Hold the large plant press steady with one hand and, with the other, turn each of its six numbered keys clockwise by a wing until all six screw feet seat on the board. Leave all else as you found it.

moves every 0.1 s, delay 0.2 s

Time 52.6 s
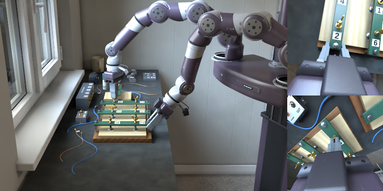C520 R465650655499600500555501584003e517549642 L505662591439579499499500600034e563551579

R502498499499555499500
R502498499499552500500
R502498499499547500500
R502498499500535500500
R502499500500517500500
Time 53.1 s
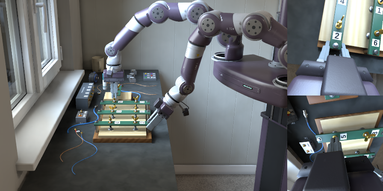C520 R465650655500600500600500497003e517549642 L505662591439579499499500600034e563551579

R502499499500504500540
hold
hold
R500498500
R500498500500490500500
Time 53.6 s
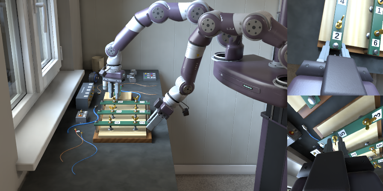C520 R465651655500600500594500466036e517549642 L505662591439579499499500600034e563551579

R501499500500472501500
R501499500500457501500
R501498500500450501500
R501498499501446501500
R502499499501445501500
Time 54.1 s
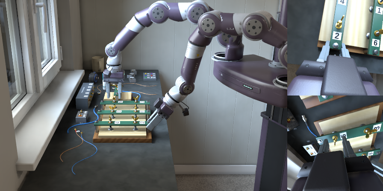C520 R465651655500600500600500502043e517549642 L505662591439579499499500600034e563552579

R502499499500445500500
R501499500500445500500
R501498500501445501500
R501498500501445501500
R502499499500445501500
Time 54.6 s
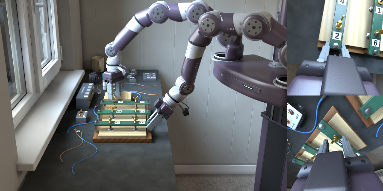C520 R465651655500600500550500587043e517549642 L505662591439579499499500600034e563551579

R502499499500445501500
R501498500501445501500
R501499500501445501500
R502499499500448501500
R502499500500452500500
